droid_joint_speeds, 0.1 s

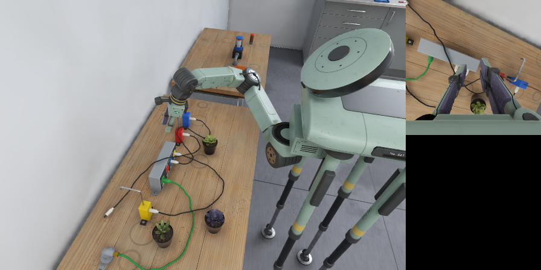R joints 60 110 -63 107 -78 97 31, 712 -10 229, 33 -1 -94, 35 -93 13, 28. Torso joints 618. Base. Camera 394 805 975, 15 -72 -68, -97 -22 2

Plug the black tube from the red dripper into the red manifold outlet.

[0.01, -0.01, 0.00, -0.01, 0.00, 0.00, -0.01, 0.77, 0.000, 0.006, 0.177, 0.00]
